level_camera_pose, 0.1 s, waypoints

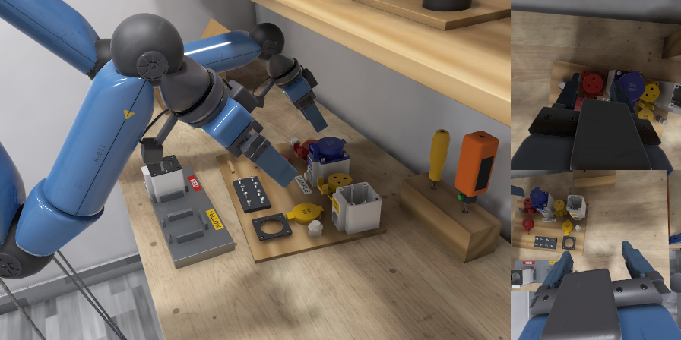R -11 327 543, 51 81 30, 50 0 -86, 94. L 104 484 968, 46 88 12, 25 0 -97, 58. Base. Camera 614, -4 54 84, 100 7 0
R497582386551581530550500414094 L526621492546588512525500403058 B500500500

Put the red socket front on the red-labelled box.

R497582386551581529550500413094 L526626492545588512526499403058
